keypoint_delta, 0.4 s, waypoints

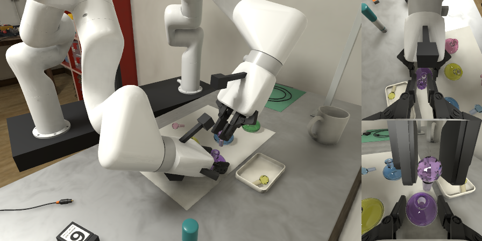R 83 373 442, 76 47 45, 51 0 -86, 60. L 105 281 448, -47 83 -28, -51 0 86, 20. Camera 401, 0 51 86, 100 -1 0

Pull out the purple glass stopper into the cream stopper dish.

R500500500504500493496500507 L563502479554527521544527538
